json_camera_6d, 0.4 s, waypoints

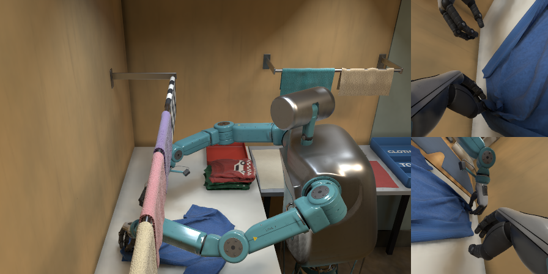R -223 263 1467, -28 89 37, -47 21 -86, 27, tips 15 26 124, 21 68 125, 4 68 125. L -288 399 1343, -35 86 36, 50 50 -71, 5, tips 15 -38 123, 21 -58 125, 4 -58 125. Base. Camera 986, 0 -89 -45
{"right": {"position": [-0.223, 0.263, 1.467], "rotation": [0.835, 0.414, -0.363, -0.474, 0.205, -0.856], "gripper": 0.027, "thumb": [0.015, 0.026, 0.124], "index": [0.021, 0.068, 0.125], "middle": [0.004, 0.068, 0.125]}, "left": {"position": [-0.288, 0.399, 1.343], "rotation": [0.790, 0.065, 0.609, 0.503, 0.499, -0.706], "gripper": 0.005, "thumb": [0.015, -0.038, 0.123], "index": [0.021, -0.058, 0.125], "middle": [0.004, -0.058, 0.125]}, "base": [0.000, 0.000, 0.000]}

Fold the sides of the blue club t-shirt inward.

{"right": {"position": [-0.211, 0.259, 1.474], "rotation": [0.835, 0.414, -0.363, -0.474, 0.206, -0.856], "gripper": 0.027, "thumb": [0.015, 0.026, 0.124], "index": [0.021, 0.067, 0.125], "middle": [0.004, 0.069, 0.125]}, "left": {"position": [-0.292, 0.391, 1.353], "rotation": [0.790, 0.065, 0.610, 0.503, 0.498, -0.706], "gripper": 0.021, "thumb": [0.015, -0.030, 0.124], "index": [0.021, -0.064, 0.125], "middle": [0.004, -0.064, 0.125]}, "base": [0.000, 0.000, -0.001]}
